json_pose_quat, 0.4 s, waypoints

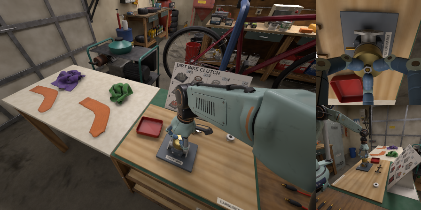R 334 371 123, 1 1 -100, -97 25 0, 18, tips 0 -17 132, 15 9 132, -15 8 132. Base. Camera 41 261 615, 57 45 -69, 62 -78 0
{"arm": {"position": [0.334, 0.371, 0.123], "rotation": [0.006, -0.612, 0.791, 0.002], "gripper": 0.018, "thumb": [0.000, -0.017, 0.132], "index": [0.015, 0.009, 0.132], "middle": [-0.015, 0.008, 0.132]}, "base": [0.000, 0.000, 0.000]}

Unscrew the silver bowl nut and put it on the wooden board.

{"arm": {"rotation": [0.002, -0.218, 0.976, 0.003], "gripper": 0.020, "thumb": [0.000, -0.018, 0.132], "index": [0.016, 0.008, 0.133], "middle": [-0.016, 0.009, 0.133]}}
